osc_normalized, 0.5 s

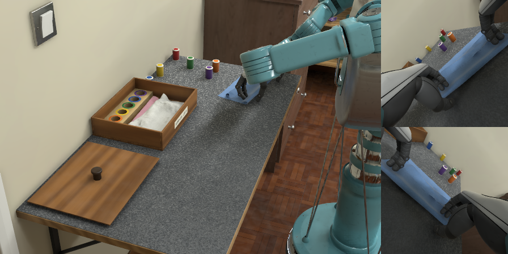R 402 -172 17, 2 0 -100, 99 -15 2, 33, tips 15 23 124, 21 71 126, 4 71 125. L 432 7 18, 2 0 -100, -99 15 -2, 32, tips 15 -23 124, 21 -71 125, 4 -71 125. Base. Camera 88 1522 845, 30 -79 -53, -93 -36 1

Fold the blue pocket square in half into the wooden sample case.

[0.000, 0.002, -0.022, 0.000, 0.000, 0.000, 0.31, 0.000, 0.000, 0.000, 0.000, 0.000, 0.000, 0.000, 0.000, 0.000, -0.001, -0.001, -0.031, 0.000, 0.000, 0.000, 0.30, 0.003, 0.007, -0.001, 0.000, 0.000, 0.000, 0.000, 0.000, 0.000, 0.000, 0.000, 0.000]
